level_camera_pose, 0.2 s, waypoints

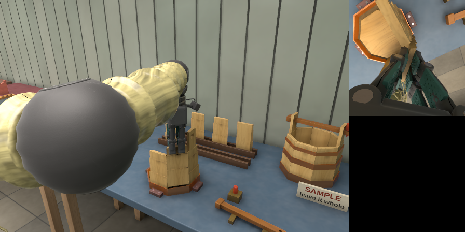R -6 386 703, 0 100 0, 20 0 -98, 8. Camera 563, -1 37 93, 100 3 0
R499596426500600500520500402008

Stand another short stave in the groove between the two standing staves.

R498598426500600500520500402000
